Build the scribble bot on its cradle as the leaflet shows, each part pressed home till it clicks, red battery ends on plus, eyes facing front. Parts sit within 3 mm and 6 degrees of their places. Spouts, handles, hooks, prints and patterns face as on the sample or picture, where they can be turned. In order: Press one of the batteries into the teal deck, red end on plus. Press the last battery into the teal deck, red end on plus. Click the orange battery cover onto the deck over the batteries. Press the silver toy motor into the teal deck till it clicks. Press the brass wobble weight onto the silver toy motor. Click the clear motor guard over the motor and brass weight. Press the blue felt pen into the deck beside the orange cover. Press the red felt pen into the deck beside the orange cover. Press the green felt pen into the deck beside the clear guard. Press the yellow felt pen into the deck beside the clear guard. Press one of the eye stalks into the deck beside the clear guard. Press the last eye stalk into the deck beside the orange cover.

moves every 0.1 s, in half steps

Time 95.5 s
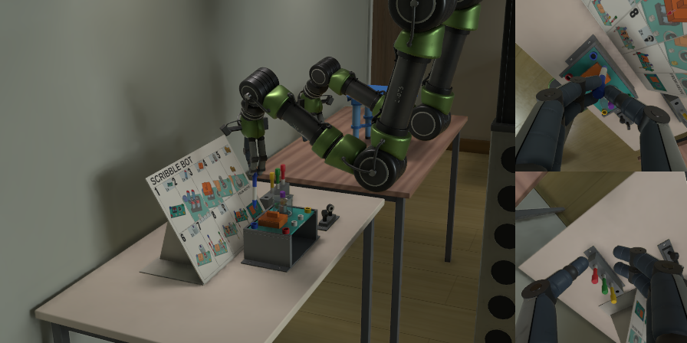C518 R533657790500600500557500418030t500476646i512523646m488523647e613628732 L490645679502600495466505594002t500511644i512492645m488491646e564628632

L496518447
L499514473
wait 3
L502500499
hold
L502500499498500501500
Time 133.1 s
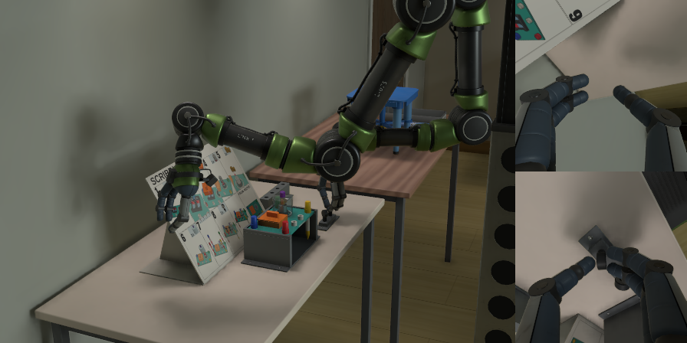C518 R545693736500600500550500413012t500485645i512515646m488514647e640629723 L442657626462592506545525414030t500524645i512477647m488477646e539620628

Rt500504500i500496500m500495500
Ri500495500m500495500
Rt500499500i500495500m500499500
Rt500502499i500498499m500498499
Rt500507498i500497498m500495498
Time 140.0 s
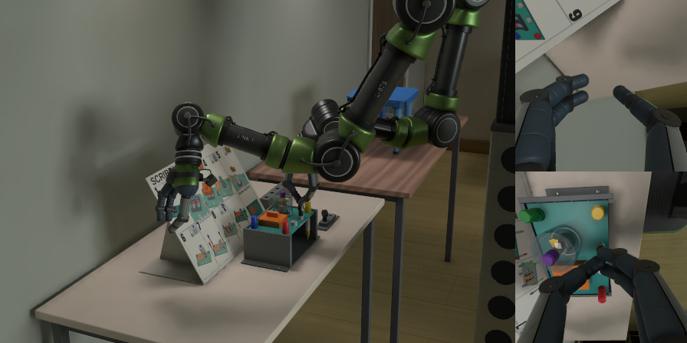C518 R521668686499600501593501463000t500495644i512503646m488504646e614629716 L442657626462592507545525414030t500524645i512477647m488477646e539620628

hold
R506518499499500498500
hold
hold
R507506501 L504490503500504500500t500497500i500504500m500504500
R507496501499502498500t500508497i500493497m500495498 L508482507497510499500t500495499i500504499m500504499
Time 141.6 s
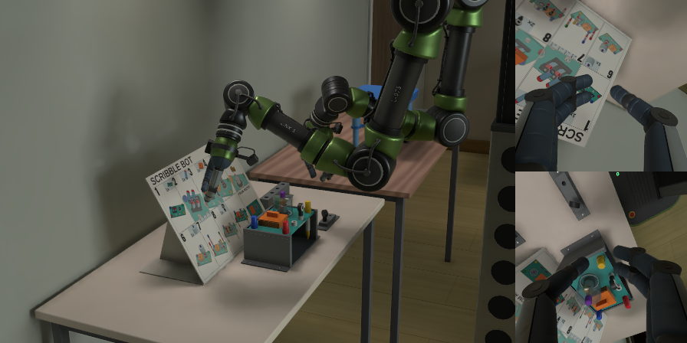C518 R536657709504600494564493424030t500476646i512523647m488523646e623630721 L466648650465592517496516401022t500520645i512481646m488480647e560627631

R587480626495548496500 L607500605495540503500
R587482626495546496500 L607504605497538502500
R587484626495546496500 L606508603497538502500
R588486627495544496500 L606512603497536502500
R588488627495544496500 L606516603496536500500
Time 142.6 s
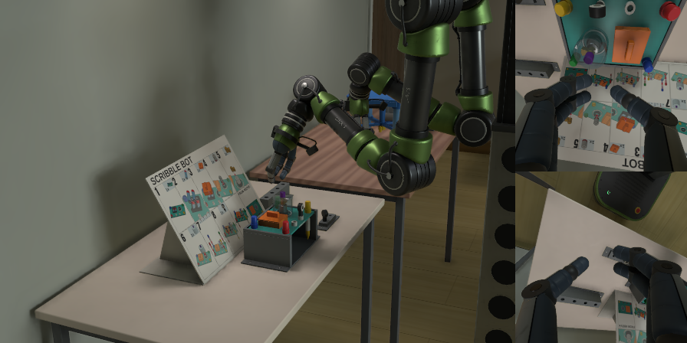C518 R569653758500598482507482402030t500476646i512523647m488523646e641629717 L506653691475594524448508415022t500520645i512481646m488480647e577630628

R574506607495550498500 L600538600491540491500
R565508596495550498500 L599544598488542491500
R557512581494550501500 L594548594484542488500
R547516568494548501500 L589552590481542486500
R535518547496540500500 L580556581478542485500
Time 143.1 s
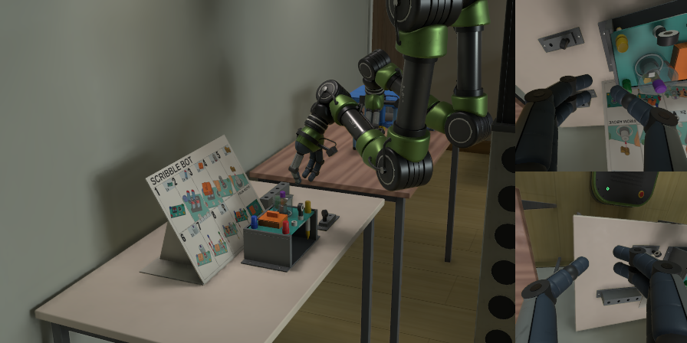C518 R581655776493597478474477406030t500476646i512523647m488523646e636630715 L525662711487597520428505431022t500520645i512481646m488480647e577629635

R524518530497530499500 L572558574476542486500
R512512514500518500500 L563564563474542487500
R506506506 L555572554476542490500
L544576542480538493500
L534578532484532495500
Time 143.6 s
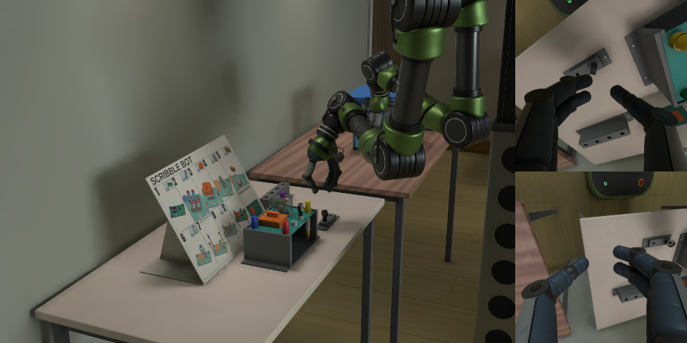C518 R584657781490597478461475411030t500476646i512523647m488523646e635630716 L538675723499600505412501453022t500520645i512481646m488480647e576627645

R501500497500500500500 L520564519489522497500
L512550509493514499500
hold
L503514501500504500500
L501504497
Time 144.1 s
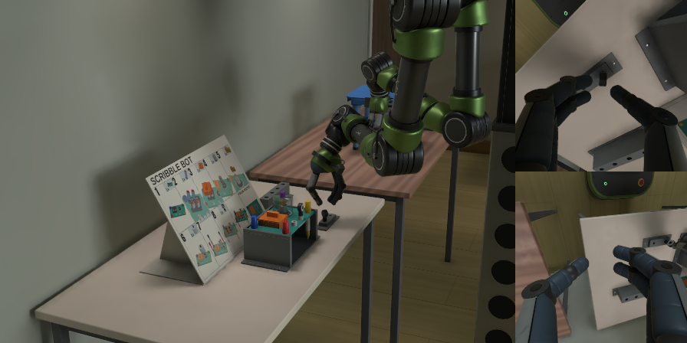C518 R584657781490597478461475411030t500476646i512523647m488523646e635630716 L540684726500600499407500463022t500520645i512481646m488480647e576626649

L501500497
hold
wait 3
R500498496 L500498496
L500500496
hold
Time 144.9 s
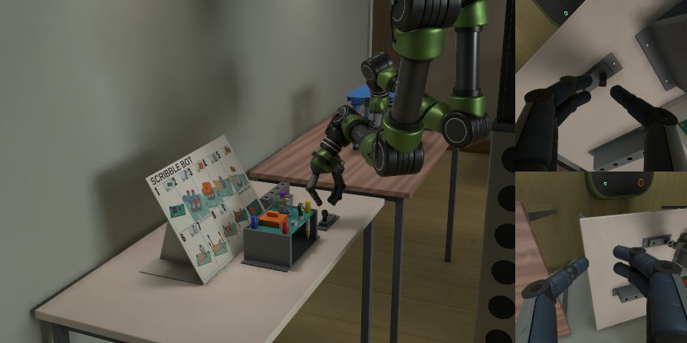C518 R584657780490597478461475411030t500476646i512523647m488523646e635630716 L540684726500600500407500463022t500520645i512481646m488480647e576627648

R500498496
hold
L501498497
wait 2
L499502498500498500500
L499508498500494500500
L499518498501490502500
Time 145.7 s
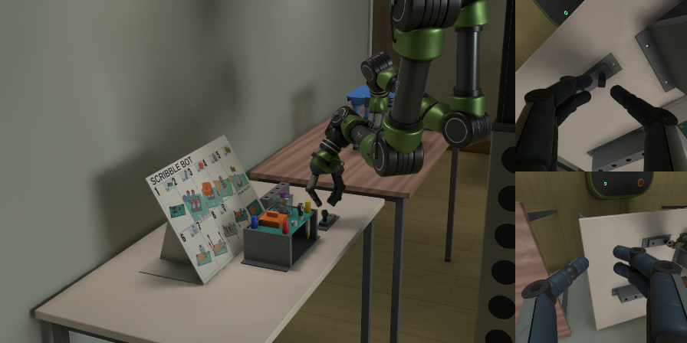C518 R584657780490597478461475411030t500476646i512523647m488523646e635630716 L540685726500600500408500462022t500520645i512481646m488480647e576627648

L499528498501488502500
L499534498501490502500
L499534498t500497501i500504500m500504500
L499530498t500496501i500505500m500505500
L501524497t500496500m500505500
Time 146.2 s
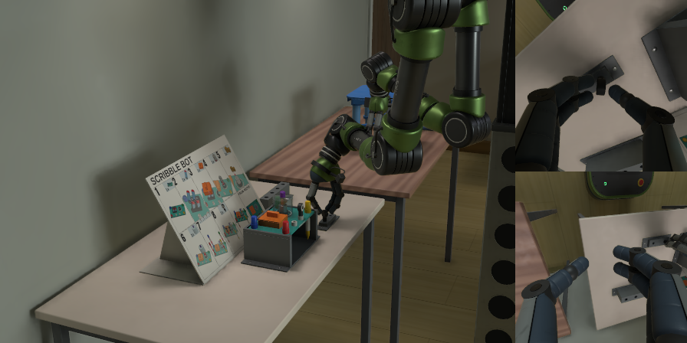C518 R584657780490597478461475411030t500476646i512523647m488523646e635630716 L540692726500600500410500457016t500517646i512484646m488484647e575626650

L501514497t500494500i500505500m500505500
L501508497t500494500i500505500m500505500
Lt500495500i500505500m500505500
Lt500499500i500501500m500501500
Lt500495497i500503498m500504498
Lt500491496i500506497m500506497
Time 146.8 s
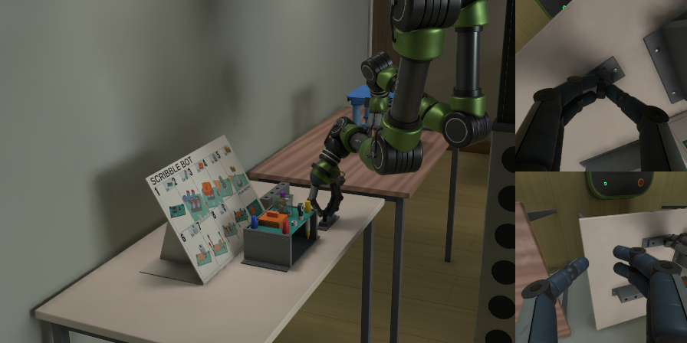C518 R584657780490597478461475411030t500476646i512523647m488523646e635630716 L540693726500600500410500457008t500513646i512488647m488488647e575626650

Lt500489495i500508497m500509497
Lm500508497
L501498497
L501490497i500508497
L501480497
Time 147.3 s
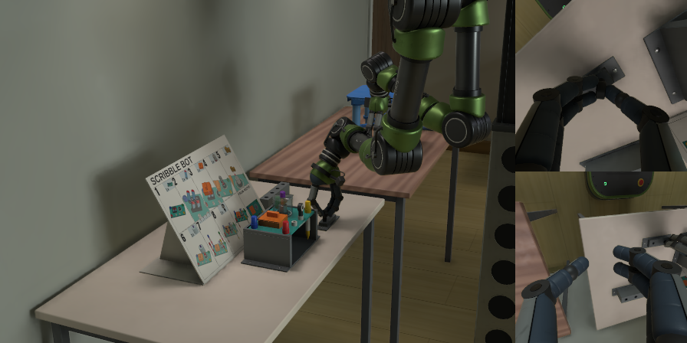C518 R584657780490597478461475411030t500476646i512523647m488523646e635630716 L540693726500600500410500457006t500512645i512488646m488488647e575626650

L501460490500508500500
L503444477500516500500
L506428453501528497500
L505418431501536497500
L504414408501540497500
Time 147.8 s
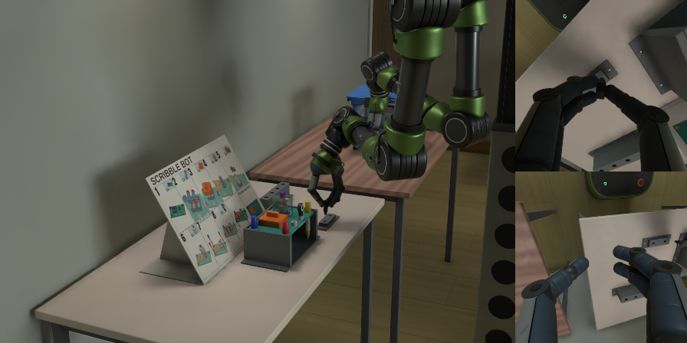C518 R584657780490597478461475411030t500476646i512523647m488523646e635630716 L540682721501600500405501468006t500511645i512488646m488488647e577628642

L497412396500542500500
L487414388500540500500
L478418386500540500500
L464424387499540498500
L449430389499540498500
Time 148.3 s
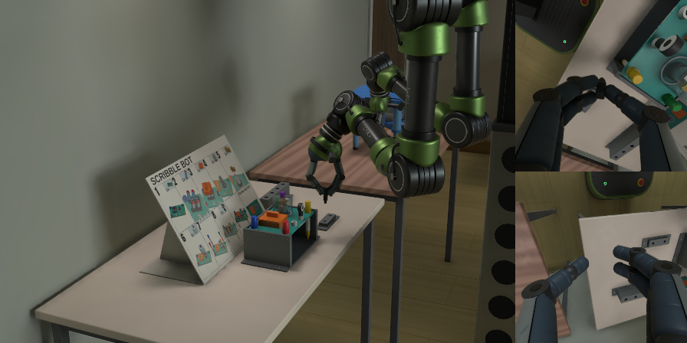C518 R584657780490597478461475411030t500476646i512523647m488523646e635630716 L537666700502600501400502495006t500511645i512488646m488488647e582630621

L433440393499542498500
L421454400500544500500
L414476413500546500500
L415500426498546501500
L429526443498540501500
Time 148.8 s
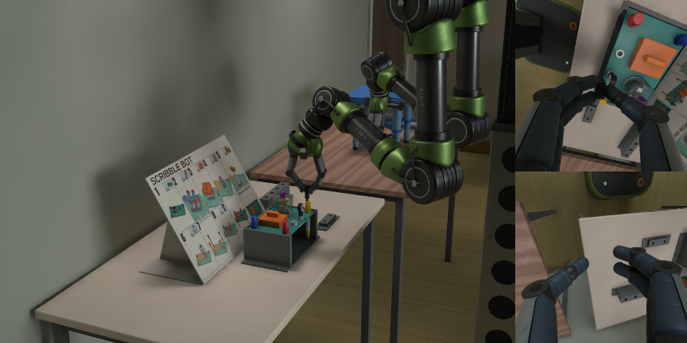C518 R584657780490597478461475411030t500476646i512523647m488523646e635630716 L523658681504600500403504524006t500511645i512488646m488488647e589629614

L448544460498534501500
L468548476500524500500
L486540487500516500500
L494526494
hold
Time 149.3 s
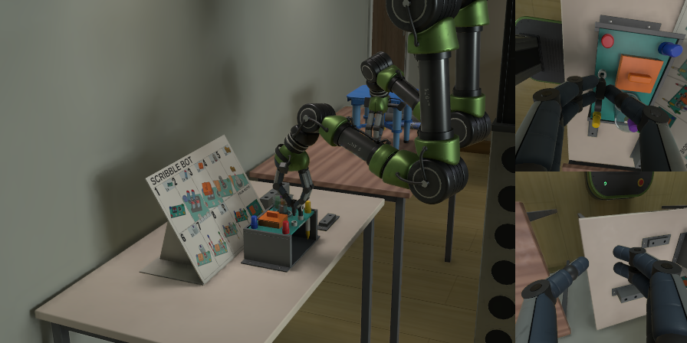C518 R583657780490597478461475411030t500476646i512523647m488523646e635630716 L515666676504600499408504540006t500511645i512488646m488488647e592629614

Lt500491496m500509496
hold
hold
hold
L502504499
L503508501499500498500
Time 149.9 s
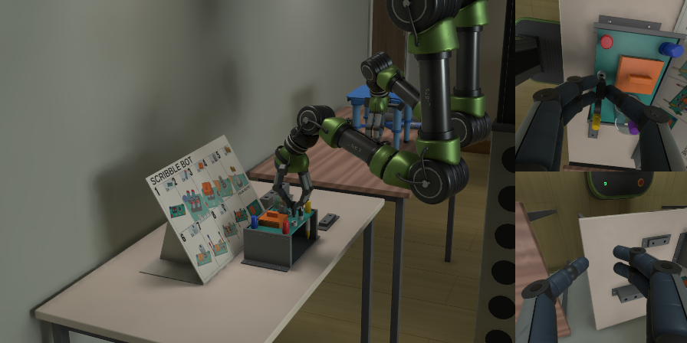C518 R583657780490597478461475411030t500476646i512523647m488523646e635630716 L515667676503600499409504540006t500512645i512488646m488488646e592629614

L503512501
L503514501
L502514499499500498500
L502516499
L502516499
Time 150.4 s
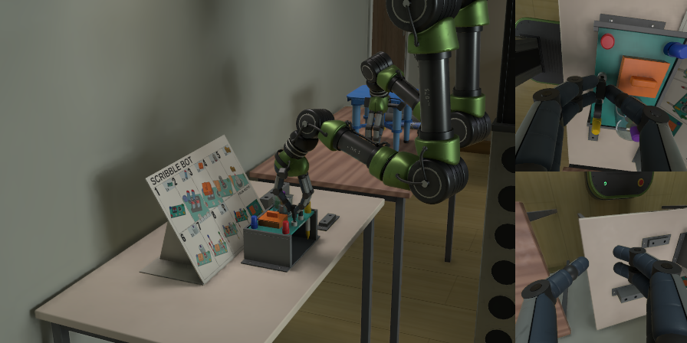C518 R583657780490597478461475411030t500476646i512523647m488523646e635630716 L515670677505600498409505540006t500512645i512488646m488488646e592629614

L502516499
L502512499
hold
hold
hold
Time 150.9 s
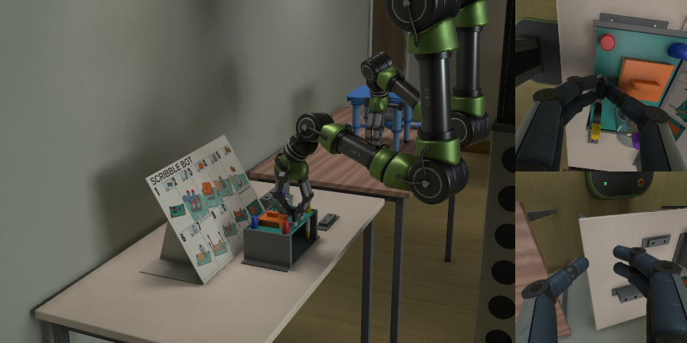C518 R583657780490597478461475411030t500476646i512523647m488523646e635630716 L515672677505600498409505540006t500512645i512488646m488488646e592629614

hold
hold
L502502499
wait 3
L502500499t500496498i500504498m500504498
L502498499t500499500i500500501m500500501
Lt500501500i500498500m500499500
Lt500503500i500497500m500497500
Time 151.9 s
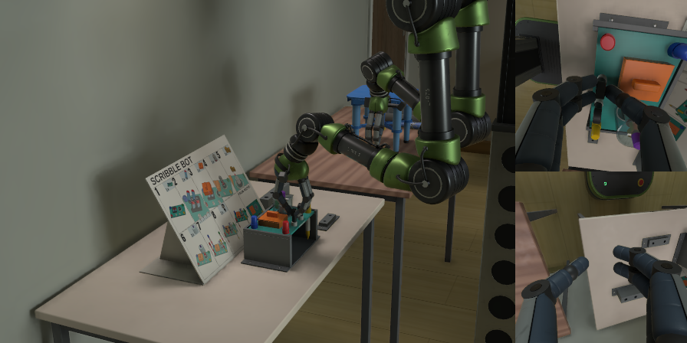C518 R584657780490597478461475411030t500476646i512523647m488523646e635630716 L516672677505600498409505540008t500513645i512487647m488487647e592629614

L502498499t500504500i500496500m500496500
L501496497i500497500m500497500
L501488497t500503500m500498500
L503478498t500500501i500501500m500501500
L506470499503500505500i500501500m500501500
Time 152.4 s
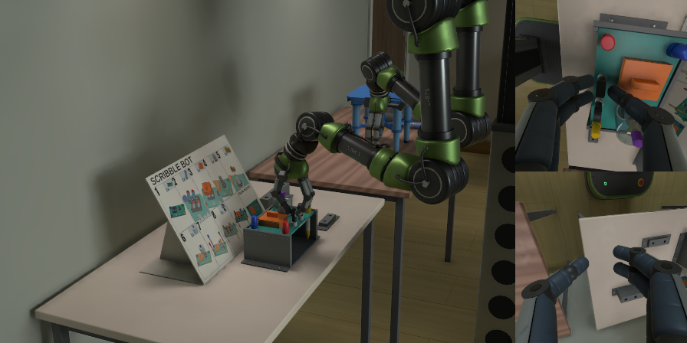C518 R584657780490597478461475411030t500476646i512523647m488523646e635630716 L516671677505600498409505540016t500517645i512484647m488484647e592629614

L510466497504500511500
L510474497504500511500
hold
L503494498t500501500
hold
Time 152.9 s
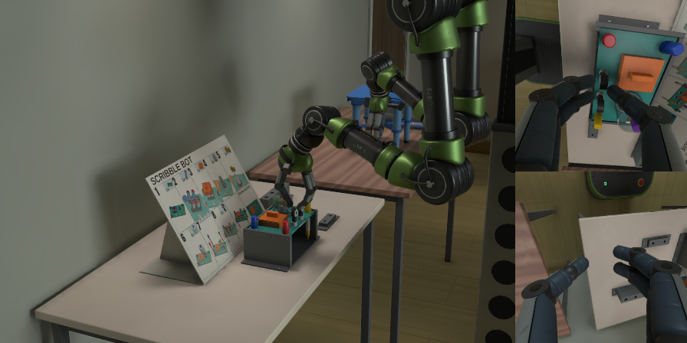C518 R584657780490597478461475411030t500476646i512523647m488523646e635630716 L517666676500600500408500540014t500516646i512484647m488485647e594628611

hold
Lt500495500i500504500m500505500
L502500499t500494500i500505500
L502502499t500494500i500505500m500506500
Lt500494500i500505500m500506500
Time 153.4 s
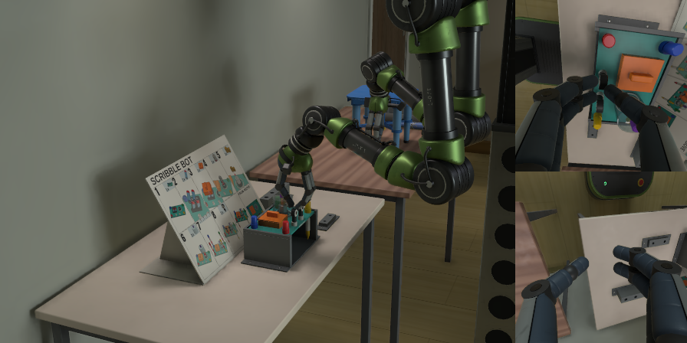C518 R583657780490597478461475411030t500476646i512523647m488523646e635630716 L516666676500600500408500540005t500511646i512489647m488489647e594628611

L502502499t500494500i500505500m500506500
L502504499i500505500m500505500
L502508499t500497499i500501499m500502499
L502516499t500495497i500503498m500504498
L502520499t500493497i500505498m500506498
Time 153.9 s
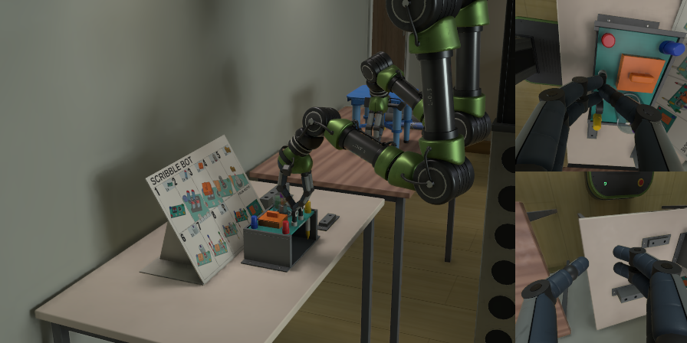C518 R584657780490597478461475411030t500476646i512523647m488523646e635630716 L516667677499600500408499540000t500505645i512494646m488495646e594628611

L503524496t500493497m500506498
Lt500493498i500505499
Lt500492497i500506498m500506497
hold
Lt500491496i500507498m500507497
L507520496
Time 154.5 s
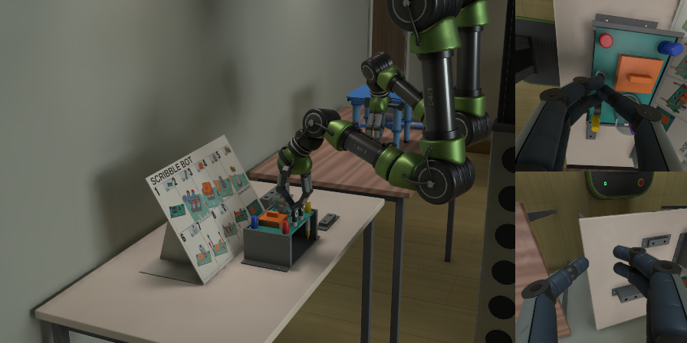C518 R584657780490597478461475411030t500476646i512523647m488523646e635630716 L516668677498600500408498540000t500504644i512495645m488497646e594628611

hold
hold
L507510496
L509498495
L512472489
L521448479i500505498
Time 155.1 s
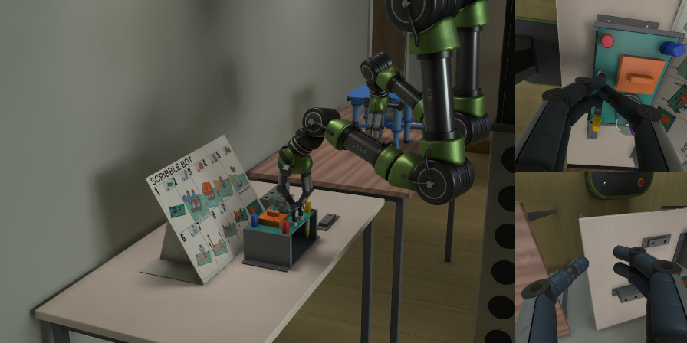C518 R583657780490597478461475411030t500476646i512523647m488523646e635630716 L516667676499600500408500540000t500504645i512497646m488497646e594629611

L539432455t500499498i500496499m500497499
L558434431t500516501i500487501m500487500
L568448416t500528501i500474501m500473501
L564460418t500524501i500475501m500478501
L552472437t500517500m500482500
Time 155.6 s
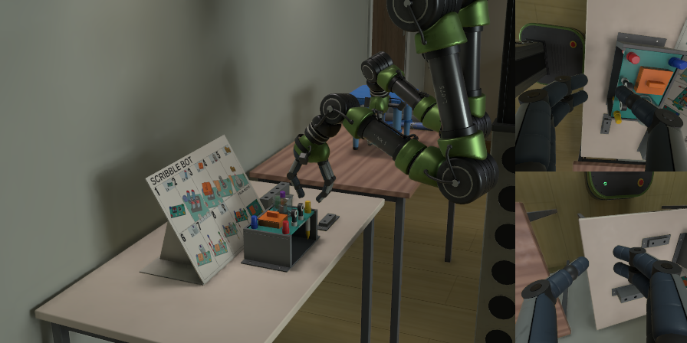C518 R584657780490597478461475411030t500476646i512523647m488523646e635630716 L527656663499600500408499540038t500528645i512472647m488474647e604625603

L536480454i500492500m500491500
L522488474
hold
hold
hold
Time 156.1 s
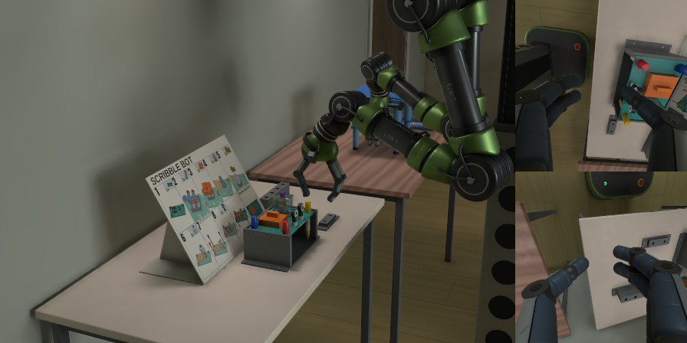C518 R584657780490597478461475411030t500476646i512523647m488523646e635630716 L531654659500600500408500540049t500534645i512468647m488468647e611622599

hold
hold
hold
hold
hold
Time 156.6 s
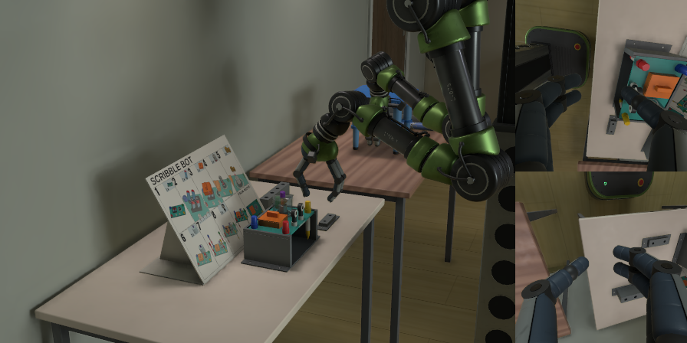C518 R584657780490597478461475411030t500476646i512523647m488523646e635630716 L531654659500600500408500540049t500534645i512468647m488468647e611622599

hold
hold
hold
hold
hold
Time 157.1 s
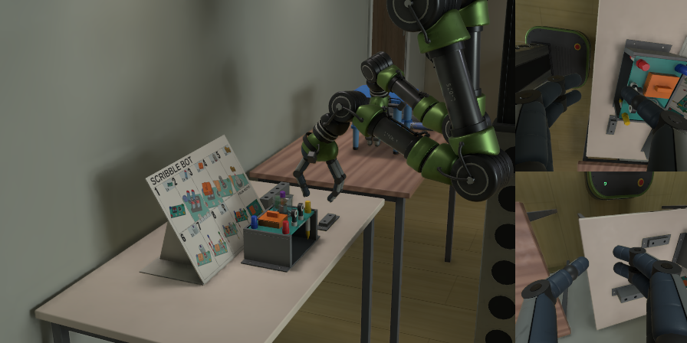C518 R584657780490597478461475411030t500476646i512523647m488523646e635630716 L531654659500600500408500540049t500534645i512468647m488468647e611622599

done
